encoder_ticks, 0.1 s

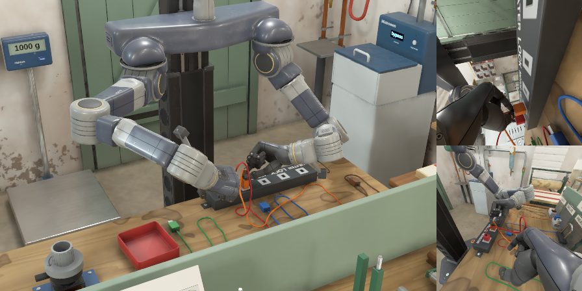R joints 42 93 -93 63 140 -97 -54, 450 -180 126, -52 3 -86, 5 100 0, 25, tips 15 19 124, 15 74 126, 7 43 74, -10 40 66, -22 39 59. L joints 30 45 -61 87 113 -101 -143, 343 -25 71, -5 -87 -49, 100 -1 -7, 0, tips 13 -41 123, 16 -57 125, 6 -45 63, -10 -43 56, -22 -41 51. Torso joints 470. Base. Camera 1516 -717 900, -78 40 -48, 46 89 0
2524,3104,985,2762,3645,948,1437,25,15,19,124,15,74,126,7,43,74,-10,40,66,-22,39,59,2385,2560,1353,3039,3330,897,422,0,13,-41,123,16,-57,125,6,-45,63,-10,-43,56,-22,-41,51,470,0,0,2048

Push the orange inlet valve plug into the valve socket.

2524,3106,986,2761,3646,947,1437,25,15,18,125,15,74,125,7,43,75,-10,40,66,-21,39,59,2383,2559,1349,3047,3316,900,432,6,15,-29,124,15,-65,125,6,-44,70,-10,-42,62,-21,-40,56,469,0,0,2048
